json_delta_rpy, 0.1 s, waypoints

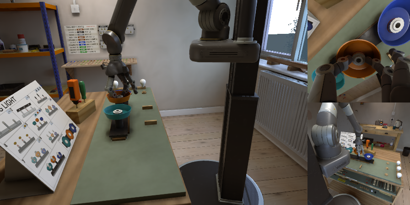R 515 164 150, 1 0 -100, -41 -91 0, 34, tips 0 -30 176, 30 94 176, 0 27 178, -30 97 176. Base. Camera 123 1091 476, 21 -91 -35, -98 -21 -3

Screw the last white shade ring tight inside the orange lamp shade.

{"arm": {"position": {"x": -1.2, "y": -0.9, "z": 0.9}, "rotation": {"roll": -0.1, "pitch": 0.4, "yaw": -24.2}, "grip": 0.13, "thumb": {"thumb_x": 0.0, "thumb_y": 20.0, "thumb_z": -7.0}, "index": {"index_x": 0.0, "index_y": 0.2, "index_z": -0.3}, "middle": {"middle_x": 0.0, "middle_y": -29.1, "middle_z": -11.1}, "ring": {"ring_x": 0.0, "ring_y": -0.2, "ring_z": 0.1}}, "base": {"forward": 0.8, "left": 0.0, "turn_left": 0.0}}
